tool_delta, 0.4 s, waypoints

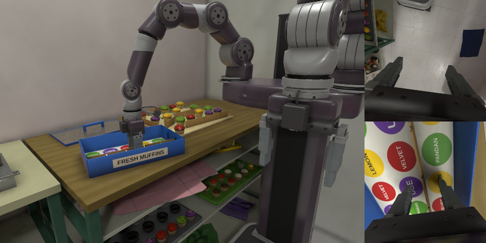R -177 328 751, 0 100 0, 51 0 -86, 60. L 192 185 346, 0 100 0, 72 0 -69, 94. Base. Camera 358, 0 28 96, 100 2 0

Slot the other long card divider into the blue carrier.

R507497456500500499500 L500500500 B500500500
